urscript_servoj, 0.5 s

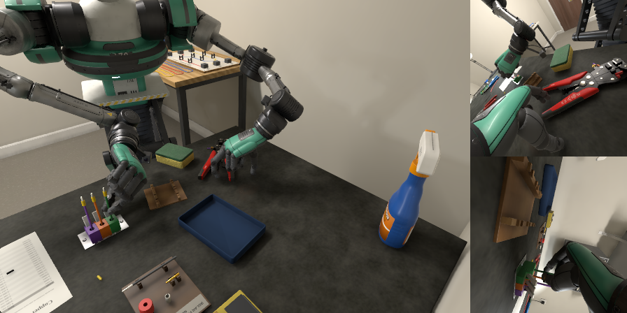R joints 101 23 -126 107 9 -89 57, 568 -115 60, 56 -70 -43, 81 57 12, 0, tips 15 39 124, 16 54 125, 7 43 71, -10 40 64, -21 39 57. L joints 61 44 -54 74 105 -85 -86, 513 197 17, -1 -8 -100, 27 96 -8, 84, tips 15 3 124, 24 -96 125, 6 -96 125, -10 -40 66, -21 -39 60. Torso joints 223. Base. Camera 1059 -67 457, -76 36 -54, 43 90 0
servoj([1.7575, 0.3955, -2.1942, 1.8700, 0.1623, -1.5531, 0.9902]) # right
rq_move(255) # right
set_thumb([0.015, 0.039, 0.124]) # right
set_index([0.016, 0.054, 0.125]) # right
set_middle([0.007, 0.043, 0.071]) # right
set_ring([-0.010, 0.040, 0.064]) # right
set_little([-0.021, 0.039, 0.057]) # right
servoj([1.0660, 0.7683, -0.9411, 1.2966, 1.8250, -1.4920, -1.4987]) # left
rq_move(33) # left
set_thumb([0.015, 0.003, 0.124]) # left
set_index([0.024, -0.096, 0.125]) # left
set_middle([0.006, -0.096, 0.125]) # left
set_ring([-0.010, -0.040, 0.066]) # left
set_little([-0.021, -0.039, 0.060]) # left
set_torso([0.223])
set_base([0.000, 0.000, 0.0000])

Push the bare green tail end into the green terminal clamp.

set_thumb([0.016, 0.048, 0.122]) # right
set_index([0.017, 0.046, 0.124]) # right
set_middle([0.006, 0.044, 0.066]) # right
set_ring([-0.010, 0.041, 0.059]) # right
set_little([-0.021, 0.040, 0.054]) # right
servoj([1.0648, 0.7672, -0.9403, 1.2937, 1.8270, -1.4921, -1.5017]) # left
set_thumb([0.015, 0.002, 0.124]) # left
set_ring([-0.010, -0.041, 0.066]) # left
set_little([-0.021, -0.039, 0.059]) # left
set_base([0.000, 0.000, -0.0001])
